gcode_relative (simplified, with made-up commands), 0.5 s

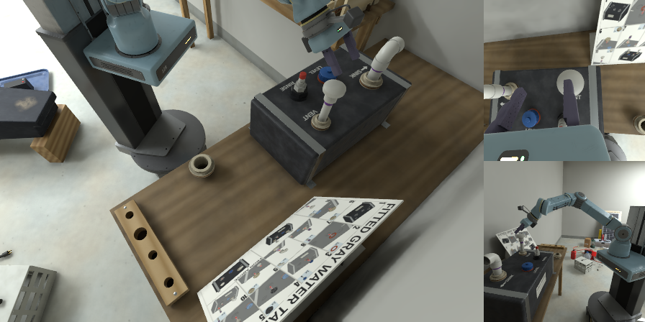R 751 -138 346, 67 -26 -70, -37 -93 0, 63. Camera 732 -649 729, -20 47 -86, 93 37 -1

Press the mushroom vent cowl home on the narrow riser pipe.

G91 G1 X-91.5 Y18.9 Z31.2 A4.2 B1.6 C1.6 S63.4
